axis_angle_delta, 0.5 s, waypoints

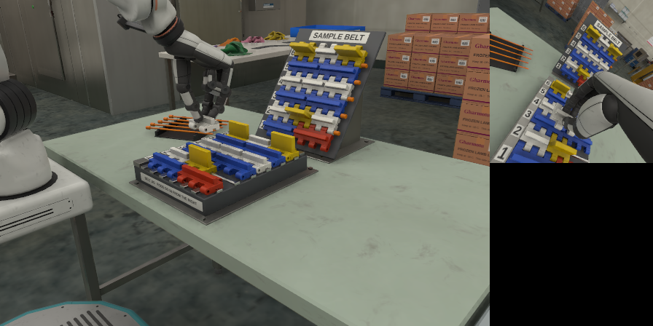R 410 -263 157, 2 1 -100, 100 -6 2, 6, tips 21 51 176, 34 77 178, 9 79 178, -14 61 79, -31 60 72. Base. Camera -164 -1003 402, 64 68 -37, 72 -69 -3

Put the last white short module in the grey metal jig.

position: -4.1 -11.4 -0.8; rotation: -0.02 0.25 -0.97 3.7; gripper: 0.0; thumb: 0.0 1.7 -0.6; index: -0.2 -0.9 -0.3; middle: -0.1 -0.8 -0.4; ring: 0.0 0.0 0.0; little: 0.1 0.0 0.0
base: 0.0 0.0 0.0
